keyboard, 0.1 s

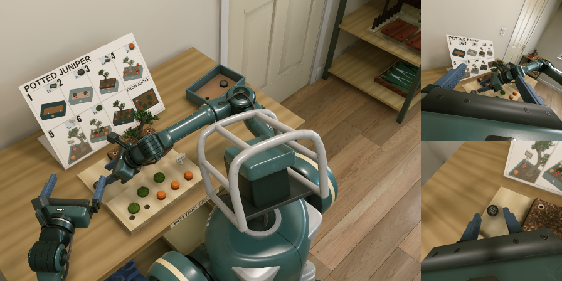R -319 1060 828, -72 69 8, 10 0 99, 49. L -324 850 645, 8 7 99, 100 -4 -7, 110. Base. Camera 1957, 0 74 67, 100 0 0

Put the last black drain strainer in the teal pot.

R> a4 f3
